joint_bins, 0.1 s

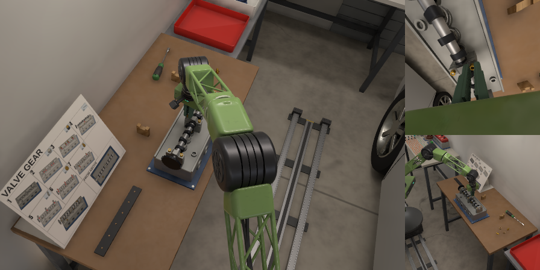R joints 18 45 69 0 66 -135, 971 -301 149, 0 0 -100, 89 45 0, 9. Torso joints 548. Base. Camera 287 197 1205, 45 -38 -81, -53 -84 11

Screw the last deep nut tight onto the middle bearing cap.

128 128 128 128 128 128 0 128 128 128 128
